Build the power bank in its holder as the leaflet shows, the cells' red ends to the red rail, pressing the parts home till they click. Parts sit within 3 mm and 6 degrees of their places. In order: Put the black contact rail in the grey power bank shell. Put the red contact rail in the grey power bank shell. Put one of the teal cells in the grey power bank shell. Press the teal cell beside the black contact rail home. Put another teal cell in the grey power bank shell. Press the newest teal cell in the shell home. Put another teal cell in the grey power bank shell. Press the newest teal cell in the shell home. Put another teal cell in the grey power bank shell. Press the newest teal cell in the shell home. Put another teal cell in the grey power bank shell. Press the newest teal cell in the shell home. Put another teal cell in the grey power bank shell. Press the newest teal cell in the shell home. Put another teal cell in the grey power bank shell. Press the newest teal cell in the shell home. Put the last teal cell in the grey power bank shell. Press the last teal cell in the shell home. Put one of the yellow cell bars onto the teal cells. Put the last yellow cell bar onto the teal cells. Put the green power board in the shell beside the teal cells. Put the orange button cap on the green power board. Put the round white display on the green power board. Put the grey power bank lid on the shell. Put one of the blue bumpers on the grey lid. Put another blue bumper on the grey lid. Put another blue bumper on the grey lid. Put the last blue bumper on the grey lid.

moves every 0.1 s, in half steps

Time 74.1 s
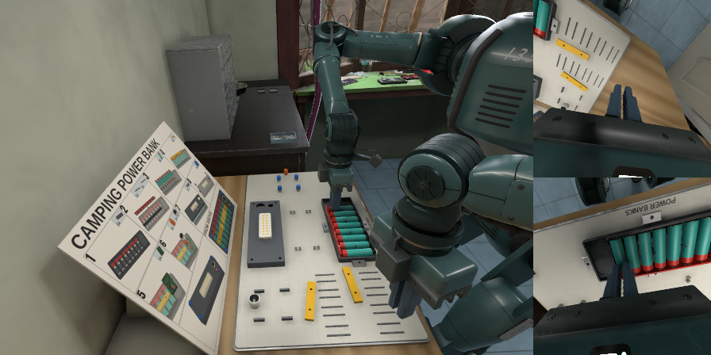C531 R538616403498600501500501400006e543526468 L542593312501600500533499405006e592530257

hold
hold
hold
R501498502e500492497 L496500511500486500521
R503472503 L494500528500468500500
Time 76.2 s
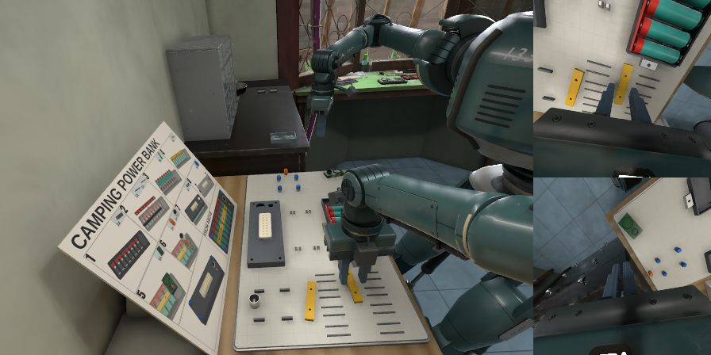C531 R539592465500600500466500406006e592525518 L537619345501600500600499506027e560537278

L501510502
L501520502
L501520502
L500514500
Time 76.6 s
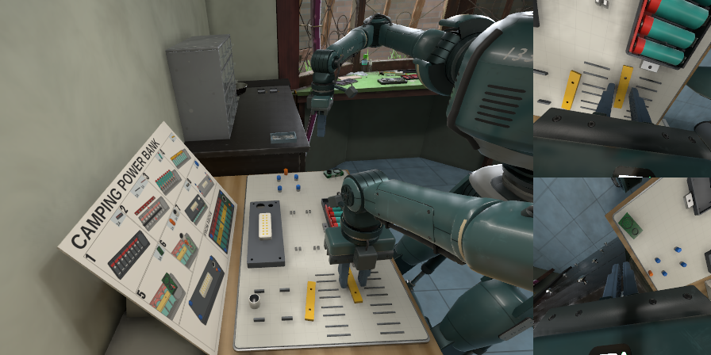C531 R539592465500600500466500406006e591525518 L537621345501600500600499506027e560538279

L500508500
hold
L500504500500500500473
hold
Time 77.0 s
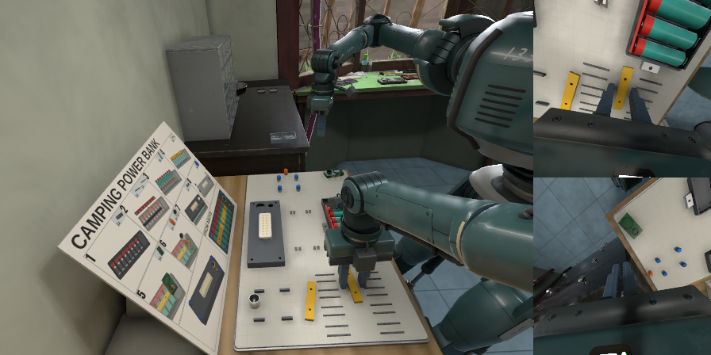C531 R539592465499600500466500406006e591525518 L537622345501600500600499506024e560539279

L499504498500500500500
R499502498
hold
hold
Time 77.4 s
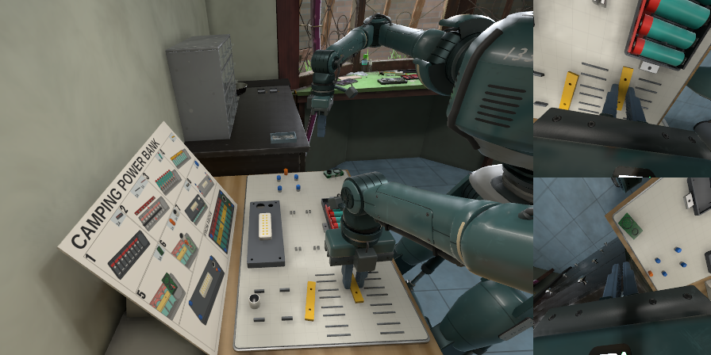C531 R539592464499600500466500406006e591525517 L537622345501600500600499506015e560539279

hold
L497484500
L498466501
L504458517500502500500
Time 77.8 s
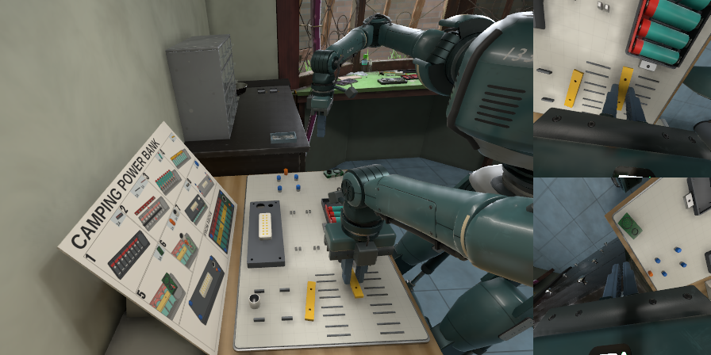C531 R539592464500600500466500406006e591525517 L537619345501600500600499506015e560537279

L512464540
L520476574502504499500
L526490598502506499500
L527498599503506500500
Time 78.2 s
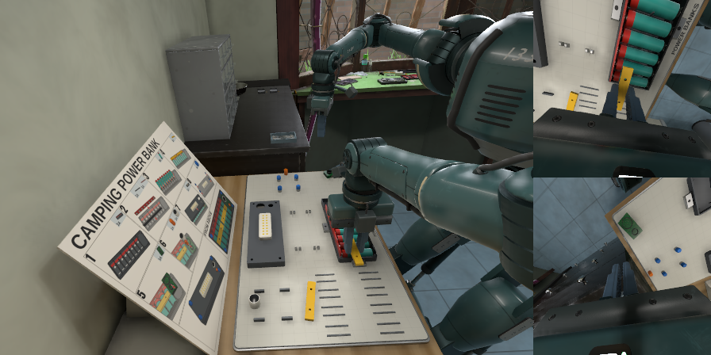C531 R539592464500600500466500406006e591525517 L541614362501600501600499502015e553536288

L522500580503504500500
L512504550
L505506522
L502504506
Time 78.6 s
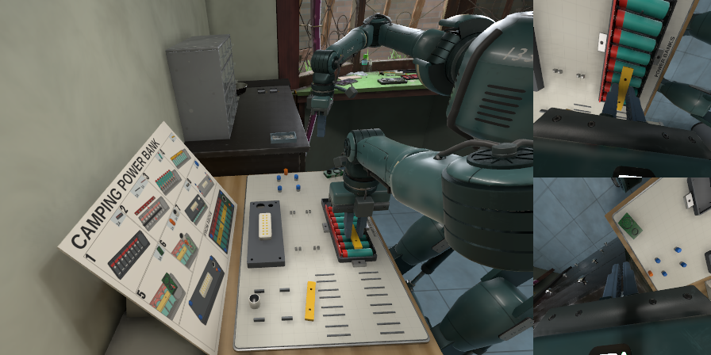C531 R539592464500600500466500406006e591525517 L544614372501600502600499501015e547538298

hold
hold
hold
L499508498
L497514500
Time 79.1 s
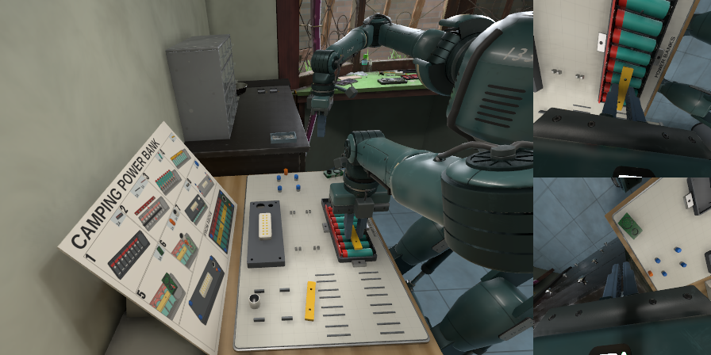C531 R539592464499600500466500406006e591525517 L544616371501600502600499501015e547539298

L498516501
L500512500
L500508500
hold
hold
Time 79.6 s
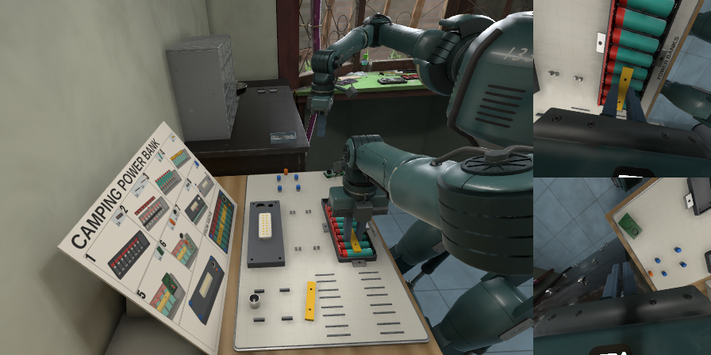C531 R539592464499600500466500406006e591525517 L544617372501600501600499501015e547540299

L500502500500500500510
L500502500500500500508
hold
hold
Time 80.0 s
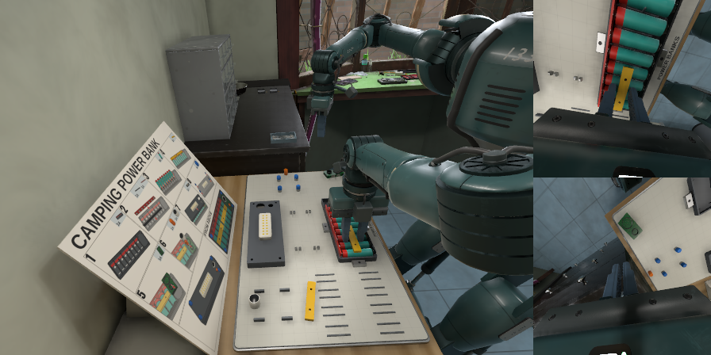C531 R539592464500600500466500406006e591525517 L544618372501600501600499501023e547540299

L500494500
L500480500
L494476492500502500500
L482486478500504500500
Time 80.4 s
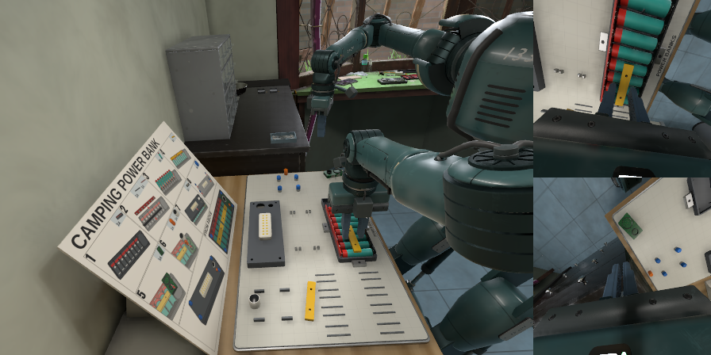C531 R539592464499600500466500406006e591525517 L543614370501600501600499500023e548538298

L465498457500506500504
L446500433500510500500
L432500416500514500500e529482448
L427500410498516501500e530484452
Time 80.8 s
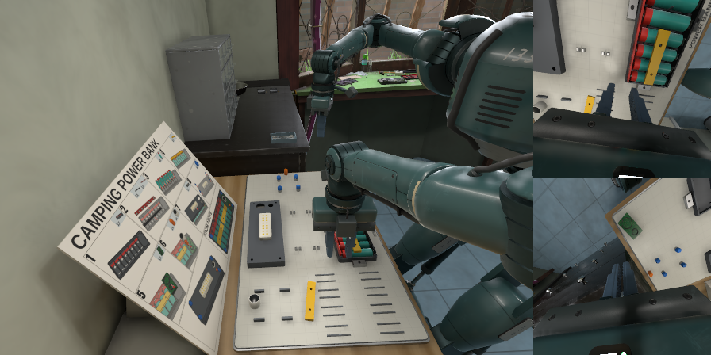C531 R539592464500600500466500406006e591525517 L530614355501600501600499491027e553536288

L425498411498516501500
L429500413497514500500
R500500500 L442504429497512500500
L463510455498508501500
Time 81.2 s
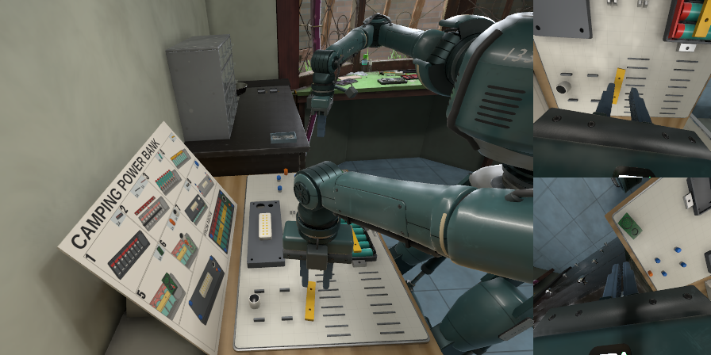C531 R539592464499600500466500406006e591525517 L517615339501600500598499482027e558535281

L479518478
L492524491500502500500
L499520498
L500510503
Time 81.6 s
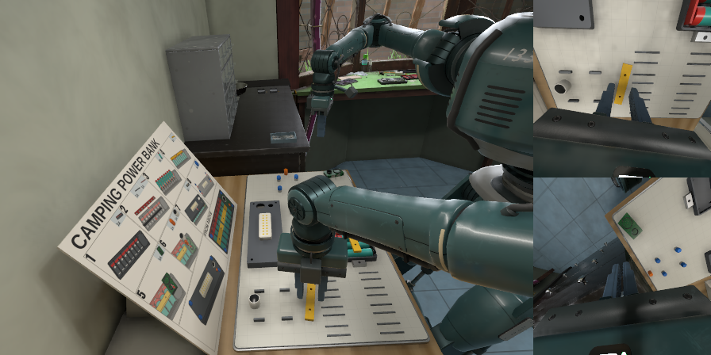C531 R539592464500600500466500406006e591525517 L515619337501600500598499480027e558538281

hold
hold
hold
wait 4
L502512499
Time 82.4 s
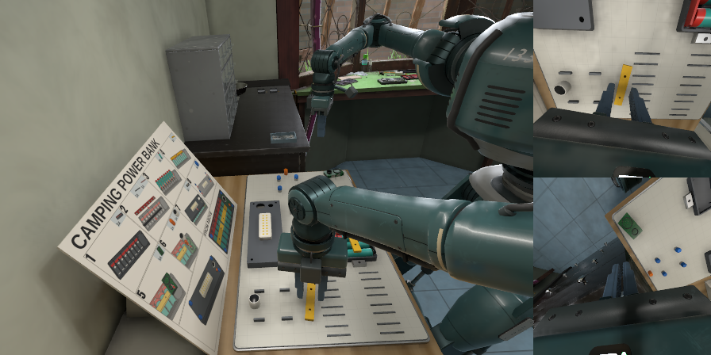C531 R539592464500600500466500406006e591525517 L515619337501600500598499481027e558538281

L502522499498500501500
L502520499
L500510500
hold
hold
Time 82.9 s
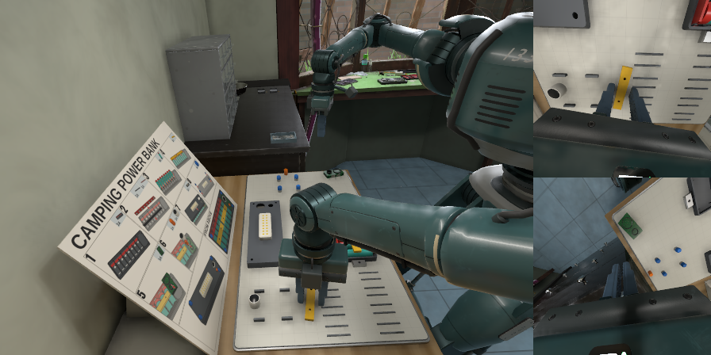C531 R539592464499600500466500406006e591525517 L516622337501600499598499481027e558539282

L500504500500500500473
hold
L496502501
hold
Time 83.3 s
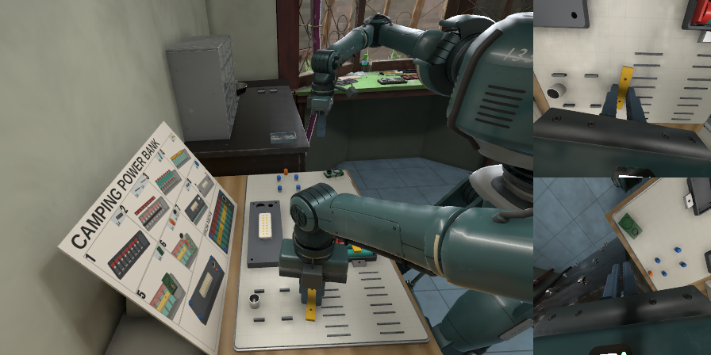C531 R539592464499600500466500406006e591525517 L516622337501600499598499480015e558539282

hold
hold
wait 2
L500484500
L501466502
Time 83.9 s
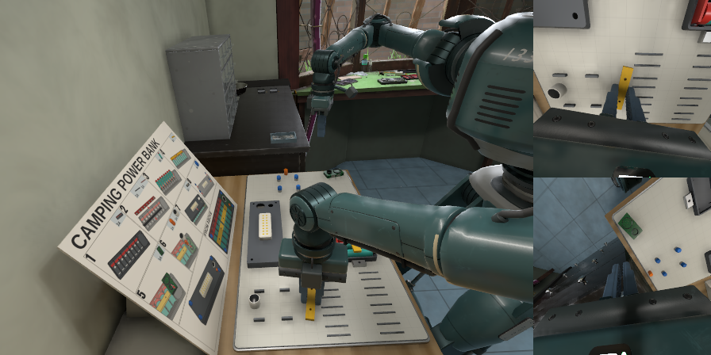C531 R539592464500600500466500406006e591525517 L516621337501600499598499481015e558539281

L506460513500498500500
L514464530500496500500
L528478557500494500500
L541488582502492499500e470490540
